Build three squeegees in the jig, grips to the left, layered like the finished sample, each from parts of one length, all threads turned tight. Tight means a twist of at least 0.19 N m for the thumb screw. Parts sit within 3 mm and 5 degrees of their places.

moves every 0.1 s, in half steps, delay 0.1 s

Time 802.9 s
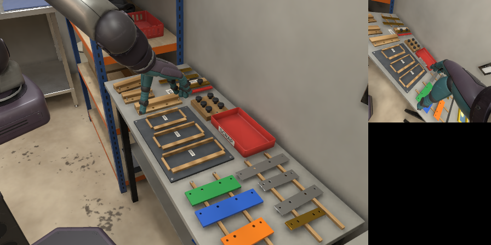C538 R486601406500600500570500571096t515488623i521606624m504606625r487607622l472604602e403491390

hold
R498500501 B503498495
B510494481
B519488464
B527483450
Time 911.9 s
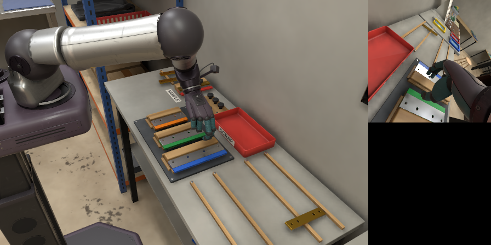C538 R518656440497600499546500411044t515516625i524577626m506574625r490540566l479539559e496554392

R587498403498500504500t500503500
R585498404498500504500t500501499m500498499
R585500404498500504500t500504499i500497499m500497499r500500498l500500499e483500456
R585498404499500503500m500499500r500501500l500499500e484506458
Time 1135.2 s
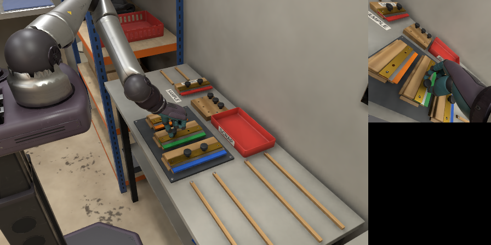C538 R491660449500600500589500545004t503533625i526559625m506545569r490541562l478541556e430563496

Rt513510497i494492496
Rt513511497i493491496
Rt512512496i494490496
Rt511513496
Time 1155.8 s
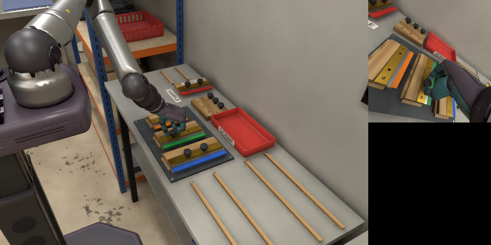C538 R491661448500600500596500529011t515528624i515563625m506543574r490540565l479539559e426559496

R499502498502530499500i509460477m500500497r500500497l501500497e474486500
R499502498500530500500t507543478m500500497r500500497e463494502
R498500497500530500500m500500497l500500498e459500503
R499500496500530500500m500500497r500500497l500500498e457504504
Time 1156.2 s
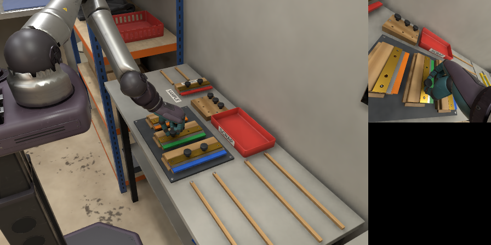C538 R491661448500600500599500512009t512529624i515563625m507544570r491540562l479539556e422556496

R499502496500530500500e462502503
R499500496498528501500t512543478m500500497r500501497l500501498e471496500
R498500494498526501500
R498500494500522500500t514542478m500500497r499501498l500501498e483492499
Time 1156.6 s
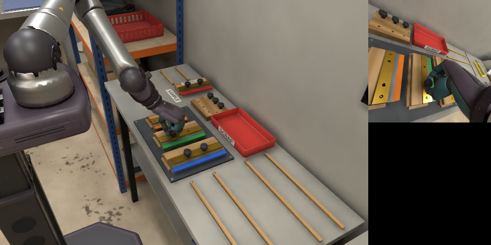C538 R491661449500600501600500495008t509530623i516562625m507544567r491540559l479539553e416556497

R498500494499518498500
R499500496499514498500t515543478m500501498r499501499l500501499e486500500
R499500496500510500500e491498501
R499500496500508500500e493502500
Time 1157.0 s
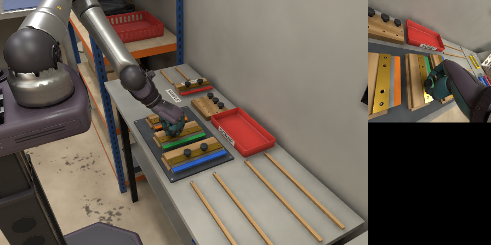C538 R491661448500600500599500483008t509530623i516562625m507544564r490541557l479541552e413555497

R499502496498508501500t515543477r500502499l500501499e493500500
Re491502501
R499500496500506500500e493504500
Re491508501
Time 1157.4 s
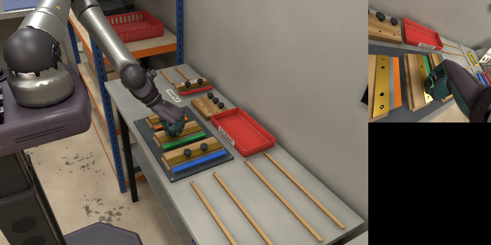C538 R491661448500600500598500479009t510530624i516563625m507545563r490543556l478542551e412555497

Rt515543477i508461478
hold
hold
R499502498500510500500e501490497
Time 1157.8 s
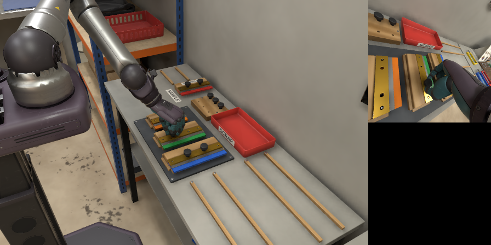C538 R491661448500600500597500478009t511530624i516563625m507545563r490543556l478542551e411556497

R499502498500520500500t515543477e502480496
R499500498500528500500e507470493
R499500498500530500500
R499502498500528500500e522462490
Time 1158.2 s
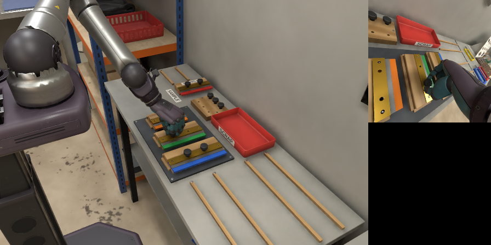C538 R491661448500600500595500469009t513530624i516563625m507545563r490543556l478542551e411553496

R499502498500524500500
R499502498500520500500
R499500498500518500500
R501500497501516502500
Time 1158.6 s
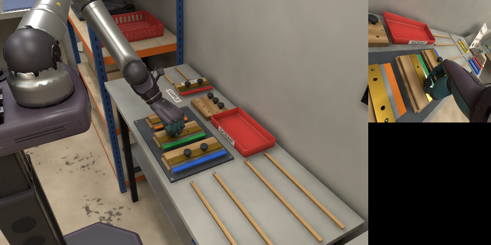C538 R491661448500600500589500455009t514530624i516563625m507545563r490543556l478542551e415547494

R499500498501512502500
R501502497500510500500
R499502498500508500500t514544476
hold
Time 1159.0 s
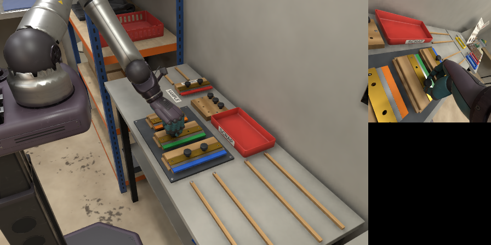C538 R491661448500600500586500449009t513530624i516563625m507545563r490543556l478542551e419543493

R499502498500506500500
hold
hold
hold
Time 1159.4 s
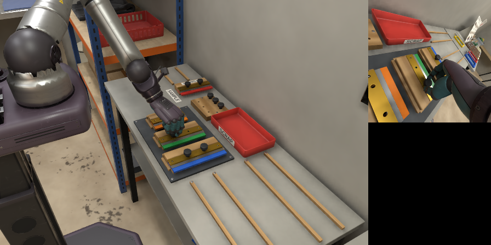C538 R491661448500600499584500446009t514530624i516563625m507545563r490543556l478542551e420541492

R501500497502512499500
R499500498502522499500t515543476
R499500498500528500500e554456472
R501502497500530500500
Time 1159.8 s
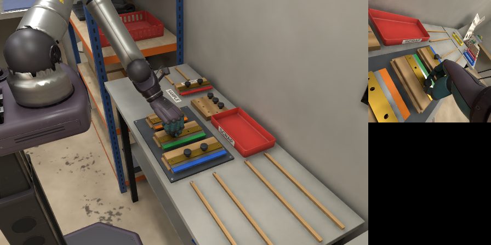C538 R491661448500600500581500442009t514530624i516563625m507545563r490543556l478542551e422539491

R501502497500528500500
R501500497502526499500
R501502497501522502500
R499502498501518502500e539480479
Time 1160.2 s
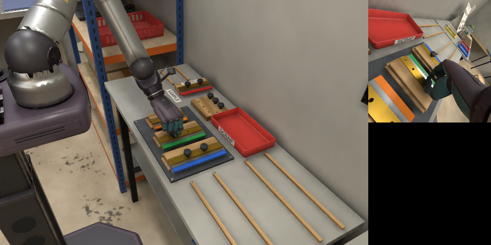C538 R491661448500600500571500429009t514530624i516563625m507545563r490543556l478542551e431533487

R499502498500514500500
R501500497500512500500e528488484
R501500497500512500500
hold
